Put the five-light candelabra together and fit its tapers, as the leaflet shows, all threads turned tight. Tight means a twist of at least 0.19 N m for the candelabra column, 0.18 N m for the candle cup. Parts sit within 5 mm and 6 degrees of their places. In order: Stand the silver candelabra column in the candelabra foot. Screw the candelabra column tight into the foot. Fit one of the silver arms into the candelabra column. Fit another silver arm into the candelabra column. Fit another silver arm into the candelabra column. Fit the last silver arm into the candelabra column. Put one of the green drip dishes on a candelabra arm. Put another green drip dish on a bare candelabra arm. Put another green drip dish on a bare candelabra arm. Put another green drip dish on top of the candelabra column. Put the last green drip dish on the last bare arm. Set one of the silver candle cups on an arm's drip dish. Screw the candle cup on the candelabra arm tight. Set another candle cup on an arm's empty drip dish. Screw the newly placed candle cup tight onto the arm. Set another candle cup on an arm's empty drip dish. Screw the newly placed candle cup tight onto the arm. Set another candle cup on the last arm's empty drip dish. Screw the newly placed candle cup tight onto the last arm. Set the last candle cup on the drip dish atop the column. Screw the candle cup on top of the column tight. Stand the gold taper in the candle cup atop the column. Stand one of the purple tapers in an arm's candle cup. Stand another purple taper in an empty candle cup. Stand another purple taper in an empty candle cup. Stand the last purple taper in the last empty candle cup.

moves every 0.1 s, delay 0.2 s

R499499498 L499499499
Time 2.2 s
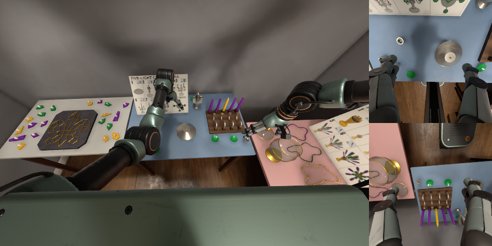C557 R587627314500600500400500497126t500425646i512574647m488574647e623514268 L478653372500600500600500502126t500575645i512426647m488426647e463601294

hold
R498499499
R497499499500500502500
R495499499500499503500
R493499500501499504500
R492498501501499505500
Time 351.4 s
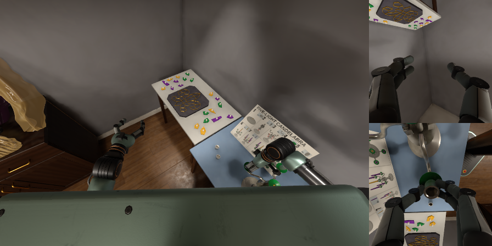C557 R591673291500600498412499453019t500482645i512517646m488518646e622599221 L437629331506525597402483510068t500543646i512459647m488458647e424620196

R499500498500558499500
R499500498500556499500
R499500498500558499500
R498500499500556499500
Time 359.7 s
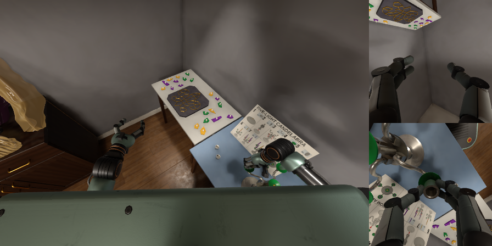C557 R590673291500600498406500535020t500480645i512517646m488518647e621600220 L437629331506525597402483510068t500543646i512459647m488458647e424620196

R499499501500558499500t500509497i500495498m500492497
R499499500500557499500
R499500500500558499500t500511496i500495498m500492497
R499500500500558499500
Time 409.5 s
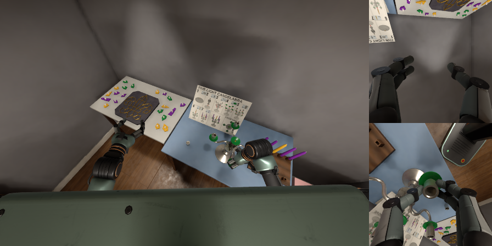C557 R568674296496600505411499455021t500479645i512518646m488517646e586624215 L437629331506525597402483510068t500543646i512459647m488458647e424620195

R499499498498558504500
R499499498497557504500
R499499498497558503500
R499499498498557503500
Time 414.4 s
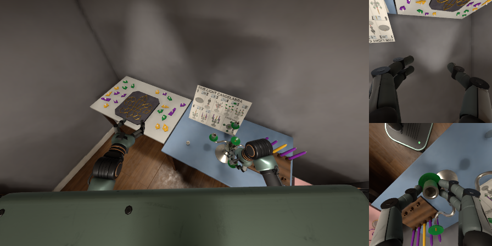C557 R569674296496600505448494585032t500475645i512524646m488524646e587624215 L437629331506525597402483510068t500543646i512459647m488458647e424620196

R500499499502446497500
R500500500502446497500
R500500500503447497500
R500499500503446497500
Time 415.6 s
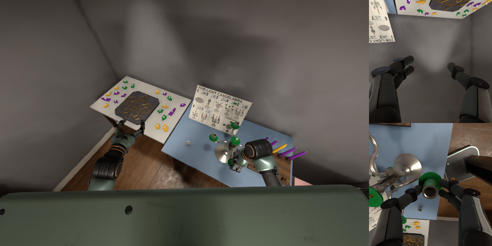C557 R568674296496600505475504403032t500475645i512524646m488524646e586624215 L437629331506525597402483510068t500543646i512459647m488458647e424620196

hold
R500499499500500500500
Rt500504500i500497500m500497500
R499499500t500505500i500496500
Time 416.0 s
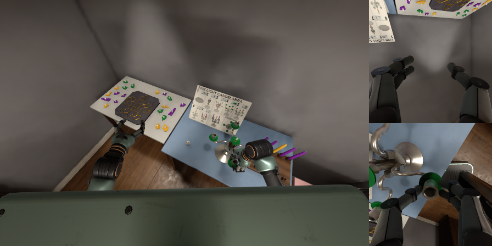C557 R569674296496600506504506400032t500475645i512524646m488524646e587623215 L437629331506525597402483510068t500543646i512459647m488458647e424620196

R499500500500501500500i500496500m500496500
Rt500499500i500496500m500496500
R500500499500502500500t500499500i500496501m500496501
R500499499500506500500m500496501
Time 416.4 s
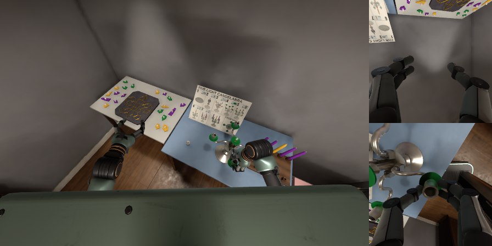C557 R568674296496600506504506400026t500478646i512521646m488521646e587624215 L437629331506525597402483510068t500543646i512459647m488458647e424620196

R500499500499514501500t500506498i500498499m500499499
R500499500498531502500t500509498i500496498m500497498
R500500500498547503500t500507498i500498498m500499498
R499500499498556503500t500507498i500496498m500497499
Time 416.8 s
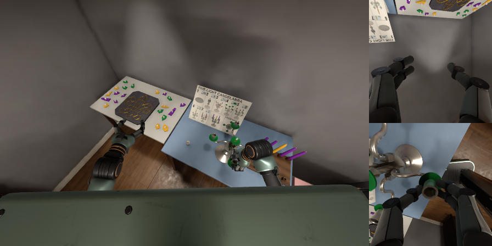C557 R568674296496600506494506400023t500478645i512518647m488518647e587624215 L437629331506525597402483510068t500543646i512459647m488458647e424620196

R499499499498558503500t500507498i500495498m500496499
R499499499498558503500t500508498i500493498m500495499
R500499499497556503500t500510497i500493498m500494498
R500499499497557504500t500511496i500492497m500493498
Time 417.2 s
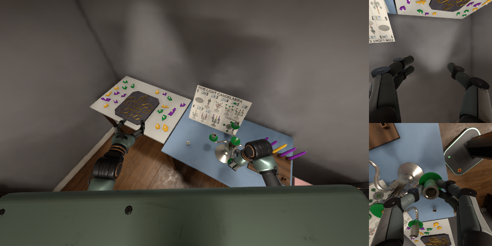C557 R568674296496600506427501431021t500480645i512518646m488518646e586624215 L437629331506525597402483510068t500543646i512459647m488458647e424620195

R499500499498556503500
R499500499498557503500t500512496i500490497m500492498
R499499499498556503500
R500499499497558504500
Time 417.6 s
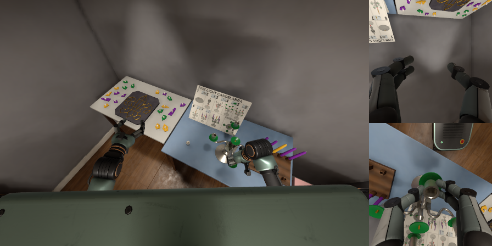C557 R568674296496600505400496506020t500481645i512518646m488518646e586624215 L437629331506525597402483510068t500543646i512459647m488458647e424620195

R500499499498557504500
R500500499498556503500
R500500500498557503500t500509497i500491497m500493497
R500500500498557503500t500510496m500492497
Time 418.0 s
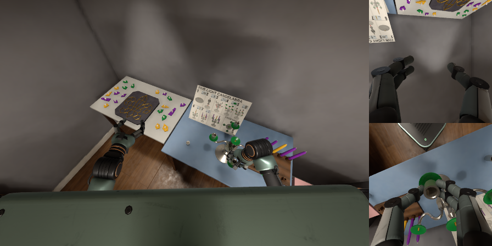C557 R568674295496600505445493583019t500481645i512518646m488518646e587624215 L437629331506525597402483510068t500543646i512459647m488458647e424620196

R500499500498557504500t500511496i500490497
R500499500498557504500
R500500500497557503500
R500500500497557503500
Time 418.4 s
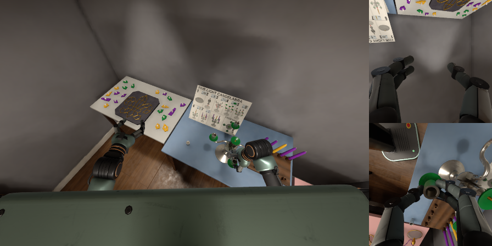C557 R568674296496600505514495599020t500481645i512518646m488517646e587624215 L437629331506525597402483510068t500543646i512459647m488458647e424620196

R500500500498557503500
R500500500498557503500
R500500500498557503500
R500500500498558504500t500508498i500494498m500495499
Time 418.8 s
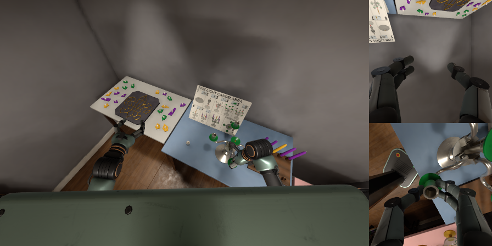C557 R568674296496600505582501557019t500481645i512518646m488517646e587624215 L437629331506525597402483510068t500543646i512459647m488458647e424620196

R500499500498556503500t500509497i500493498
R500499500497556503500t500511496i500492497m500494498
R500500499497557503500t500510497i500493498m500495499
R500500499498556503500t500510496m500494498
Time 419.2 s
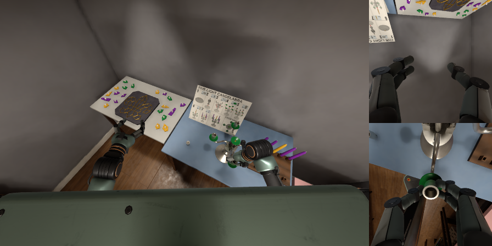C557 R568674296496600506598506479020t500480645i512518646m488517646e587623215 L437629331506525597402483510068t500543646i512459647m488458647e424620196

R500500499498553503500t500511496i500492497
R500500499499535502500t500508497i500495498m500496499
R500499499500514501500
hold
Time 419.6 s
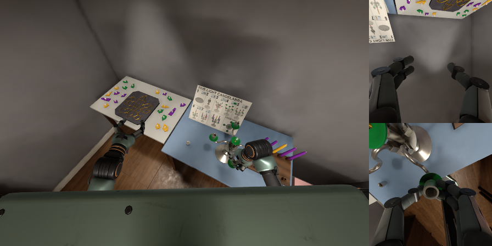C557 R568674296496600506553507415020t500481645i512518646m488517646e587624215 L437629331506525597402483510068t500543646i512459647m488458647e424620195

Ri500494498
Rt500506498i500496499m500497499
Rt500502500i500498500m500499500
R500500498500499500500t500499500i500501500m500501500
Rt500498500i500502500m500502500
R500500499500496500500t500497500i500504500m500504500
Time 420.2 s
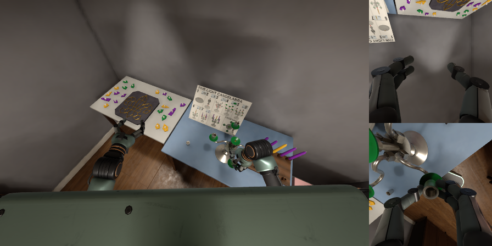C557 R568674296496600506542507410021t500480646i512518646m488518646e587624215 L437629331506525597402483510068t500543646i512459647m488458647e424620196

R500500499501478499500t500497500i500505500m500505500
R500499500502458498500
R500499500502447497500
R500499500502446497500m500502500
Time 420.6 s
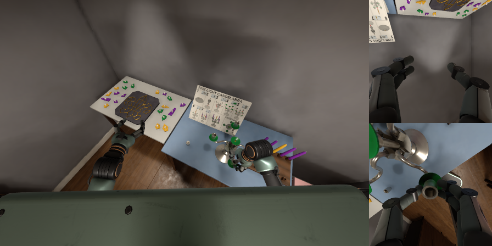C557 R568674295496600506553507416028t500476646i512522646m488521646e587623215 L437629331506525597402483510068t500543646i512459647m488458647e424620196

R499499499503446497500i500501500
R500499500503446497500
R500500500503445497500
R500500500502446497500
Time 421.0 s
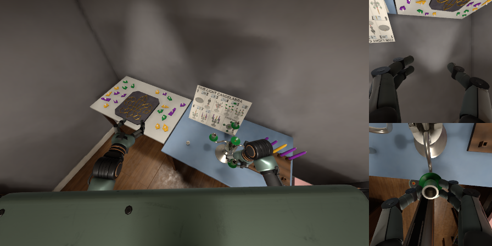C557 R568674295495600506597506476032t500475646i512524646m488524646e587623215 L437629331506525597402483510068t500543646i512459647m488458647e424620196

R500499499502446497500
R500499499502446497500
R500499500503446497500
R500500500503446497500
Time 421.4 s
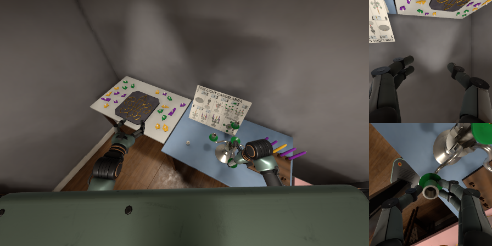C557 R568674295495600505585501552032t500475646i512524646m488524646e587623215 L437629331506525597402483510068t500543646i512459647m488458647e424620196

R500499499503446497500
R499499499502447497500
R500499500502447497500
R500500500502445497500
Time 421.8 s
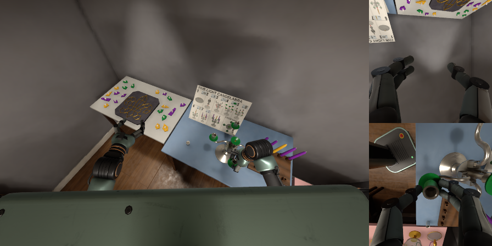C557 R568674295495600505523496597032t500475646i512524646m488524646e587623215 L437629331506525597402483510068t500543646i512459647m488458647e424620196

R500500500502446497500
R499500500502447497500
R499499499503447497500
R500499499503446497500
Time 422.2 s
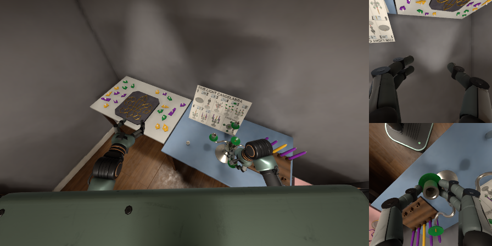C557 R568674295496600505448494585032t500475646i512524646m488524646e587624215 L437629331506525597402483510068t500543646i512459647m488458647e424620196

R500499499502446497500
R500500500502446497500
R500500500502446497500
R500499500503446497500
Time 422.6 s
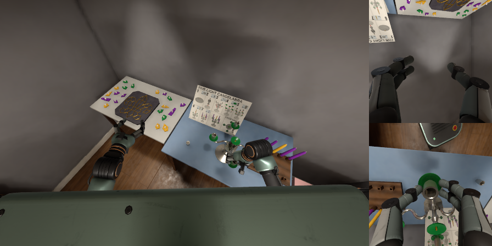C557 R568674295496600505403495524032t500475646i512524646m488524646e586624215 L437629331506525597402483510068t500543646i512459647m488458647e424620196

R500499500503447497500
R500499499502447497500
R500500499502446497500
R500500499502446497500
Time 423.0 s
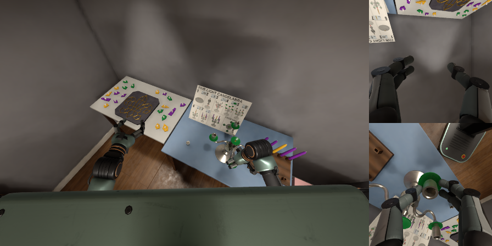C557 R568674296496600506414500448032t500475646i512524646m488524646e586624215 L437629331506525597402483510068t500543646i512459647m488458647e424620196

R500499499503446497500
R500499499503449497500
R500499500502468498500
R499500500500487499500
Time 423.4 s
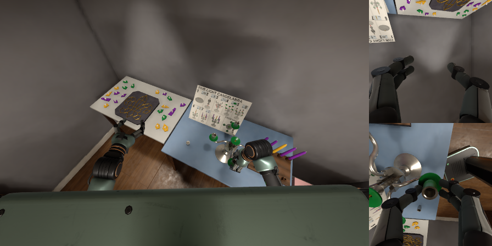C557 R568674295496600506476505403032t500475646i512524646m488524646e587623215 L437629331506525597402483510068t500543646i512459647m488458647e424620196

hold
hold
R501499500t500505499i500496500m500497500
R501499500500501500500t500506499i500495500m500496500
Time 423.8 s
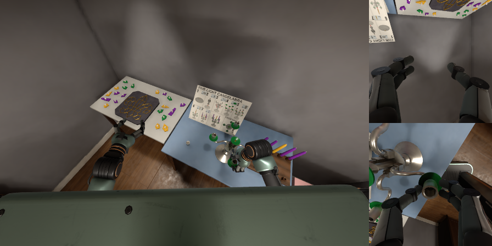C557 R568674296496600506505506400032t500475646i512524646m488524646e586624215 L437629331506525597402483510068t500543646i512459647m488458647e424620196

Rt500506500
R500499499500502500500t500499500i500495500m500496501
R500499499500507500500m500496501
R500500498500514501500t500503499i500499500m500501500
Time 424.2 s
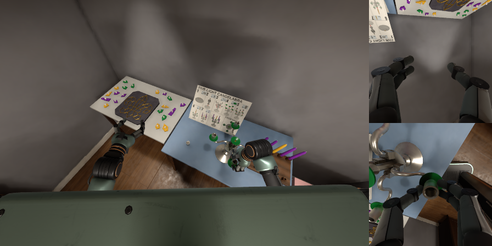C557 R568674296496600506504506400025t500478646i512520646m488521646e586624215 L437629331506525597402483510068t500543646i512459647m488458647e424620196

R500500499499531502500t500508498i500497499m500498499
R500499500498547503500t500510497i500496498m500497498
R500499499497555503500t500508498
R500500499497556503500t500508498m500496499
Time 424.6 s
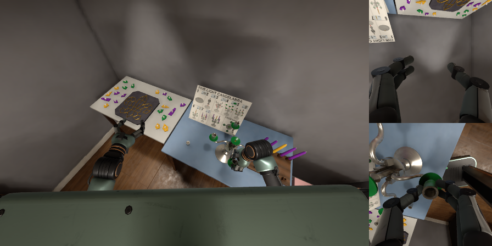C557 R569674296496600506480505402023t500479646i512518646m488520647e587624215 L437629331506525597402483510068t500543646i512459647m488458647e424620196

R499499499498557503500t500509497i500495498
R499499499498558503500i500494498m500495498
R499499498498557503500t500510497i500493498m500494498
R500499499498557503500t500511496i500492497m500493497
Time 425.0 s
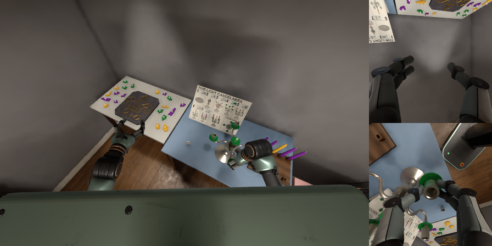C557 R569674296496600505415500447021t500481645i512518646m488519646e586624215 L437629331506525597402483510068t500543646i512459647m488458647e424620195

R500499499498556504500t500512495i500491497m500492497
R500499499498557504500t500512496
R500500499497557503500t500511496
R499500500497557503500
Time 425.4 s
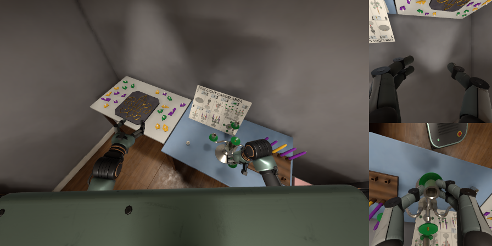C557 R569674296496600505404495526020t500482645i512518646m488519646e586624215 L437629331506525597402483510068t500543646i512459647m488458647e424620195

R499499500498557503500t500509497i500492497m500493498
R500499500498558503500t500508498i500493498m500495499
R500500500498556503500t500509497i500492497m500494498
R500500500498557504500t500511496i500491497m500492498
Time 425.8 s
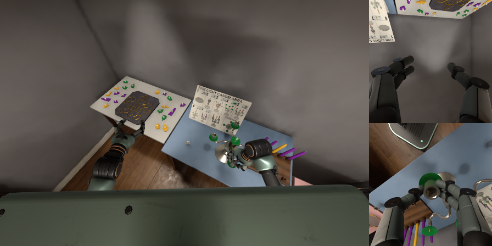C557 R568674296496600505454494589019t500482645i512518646m488519646e586624215 L437629331506525597402483510068t500543646i512459647m488458647e424620196

R500500500498558504500t500510496i500492497m500494498
R501499500498557503500t500511496i500491497m500493498
R501499501498556503500
R500500500498557503500
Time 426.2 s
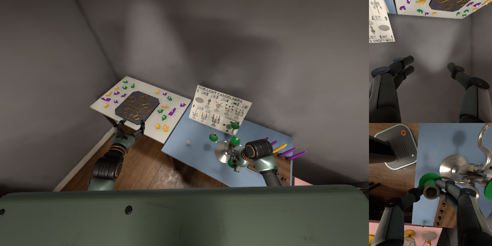C557 R568674296495600505535497594020t500481645i512518646m488518646e587624215 L437629331506525597402483510068t500543646i512459647m488458647e424620196

R500500500498556503500
R500500500498557503500t500512496
R500500500497557503500
R500500500497556504500
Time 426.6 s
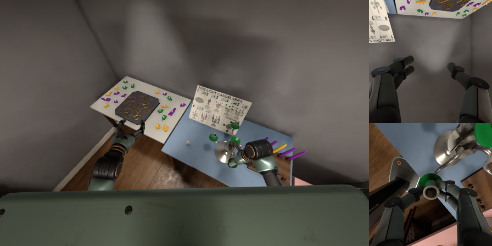C557 R569674296496600506592502538020t500481645i512518646m488518646e587623215 L437629331506525597402483510068t500543646i512459647m488458647e424620196

R500500499498557504500t500508497i500494498m500496499
R501500499498558503500t500509497i500493498m500495499
R501499499497557503500t500510496m500494498
R500499499498553503500t500512495i500492497m500493498
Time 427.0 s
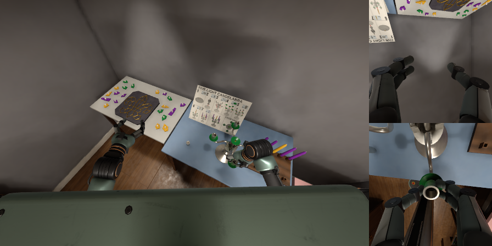C557 R568674296495600506591507459020t500481645i512518646m488518646e587623215 L437629331506525597402483510068t500543646i512459647m488458647e424620196

R500500499499535502500
Rt500510497i500493498m500495499
Rt500508497i500495498m500496499
R500499499500500500500
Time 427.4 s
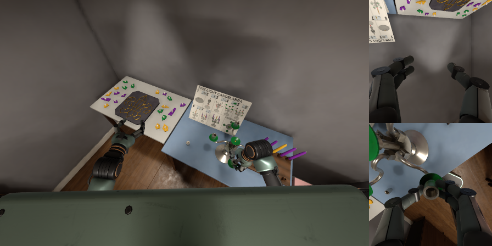C557 R569675296496600506541507409020t500481645i512517646m488518646e587623215 L437629331506525597402483510068t500543646i512459647m488458647e424620195

Rt500509497
Rt500507498i500495499
R500499498t500502500i500498500m500499500
R500499498500499500500t500499500i500501500m500501500
Rt500498500i500502500m500502500
R500500498500495500500t500497499i500504500m500504500
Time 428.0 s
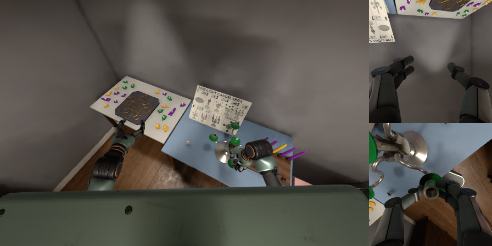C557 R569674296496600506541507409021t500480646i512518646m488518646e587623215 L437629331506525597402483510068t500543646i512459647m488458647e424620195

R499500499501477499500t500497499i500504500m500504500
R499500499502456497500
R500499500503445497500m500501500
R500499500503443497500
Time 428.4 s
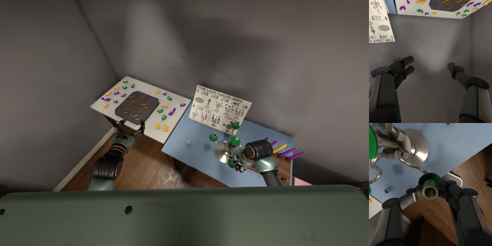C557 R568675295495600506560507420029t500476645i512521646m488522646e586623215 L437629331506525597402483510068t500543646i512459647m488458647e424620196

R500499500502444497500t500499500i500501500m500501500
R500500499502444497500i500502500
R500499500503443497500
R500499500503443497500
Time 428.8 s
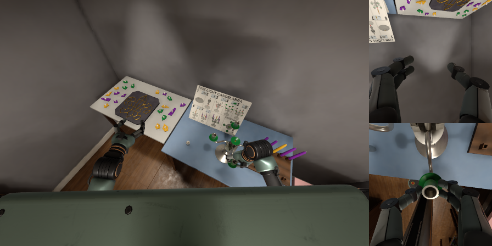C557 R568675295495600506598506480030t500475645i512522646m488523646e587623215 L437629331506525597402483510068t500543646i512459647m488458647e424620196

R500499499503444497500
R500500499502443497500
R500500500502443496500
R500499500503444497500
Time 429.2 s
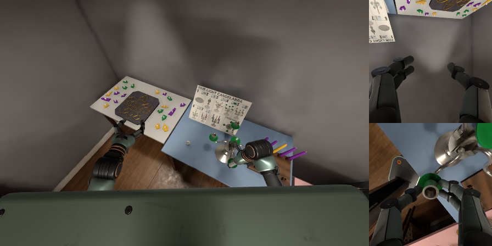C557 R568674295495600506581501558032t500475645i512524646m488524646e588623215 L437629331506525597402483510068t500543646i512459647m488458647e424620196

R499499500503444497500
R500499499503444497500
R500499499502444497500
R500499499502443497500
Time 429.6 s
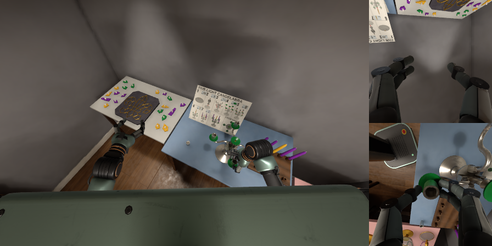C557 R568675295495600505512495599032t500475645i512524646m488524646e587623215 L437629331506525597402483510068t500543646i512459647m488458647e424620196

R500500500502443497500
R500500500503444497500
R499499500503443497500
R499499500503444496500
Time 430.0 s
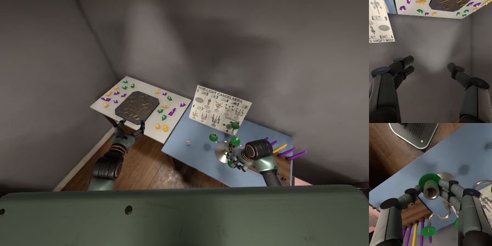C557 R569675295496600505428494569032t500475645i512524646m488524646e587624215 L437629331506525597402483510068t500543646i512459647m488458647e424620196

R500499500502444496500
R500500499502447497500
R500500499501466498500
hold
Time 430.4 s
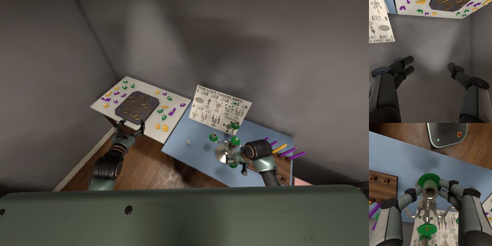C557 R568674295496600505400496504032t500475645i512524646m488524646e586624215 L437629331506525597402483510068t500543646i512459647m488458647e424620196

R500499500
hold
hold
hold
Rt500507500i500493500m500493500
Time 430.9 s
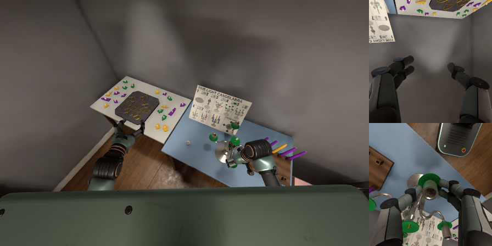C557 R568675295496600505403498474032t500475645i512524646m488524646e586624215 L437629331506525597402483510068t500543646i512459647m488458647e424620196

R500499501t500502500i500499500m500499500
R500499501500501500500t500510497i500493498m500493498
R500500500500502501500t500517493i500488496m500488496
R500500499500507501500t500523490i500482494m500482494
R500499499500514501500
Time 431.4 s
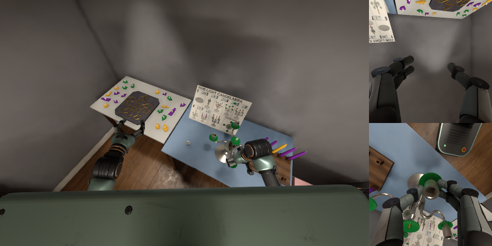C557 R568674296496600505403498475022t500480644i512520645m488519645e585624215 L437629331506525597402483510068t500543646i512459647m488458647e424620196

R499499499499529501500
R499499499498542502500
R499499499498550503500
R500499499498551503500i500484494
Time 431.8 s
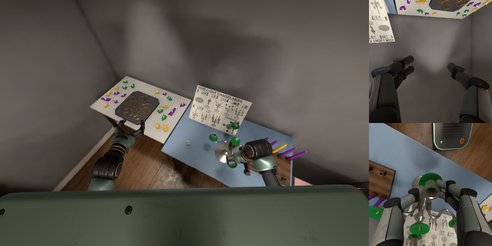C557 R568675296496600505400496506019t500482644i512518645m488517645e586624215 L437629331506525597402483510068t500543646i512459647m488458647e424620196

R500499499498551503500
R500500500498548503500
R500500500498539502500
R500499500499529501500
